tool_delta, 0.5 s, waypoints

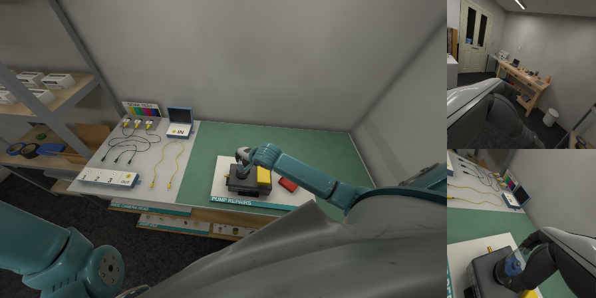R 83 607 397, -1 100 -1, -37 0 93, 61, tips 15 8 125, 21 85 125, 4 85 125. L -538 215 95, -68 48 55, 62 0 78, 96, tips 15 12 123, 21 -106 124, 4 -106 125. Base. Head -26 51. Camera 1572, 0 78 63, 100 0 0

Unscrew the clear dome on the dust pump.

R499501500500499626493t500504500i500496500m500496500 L500500500
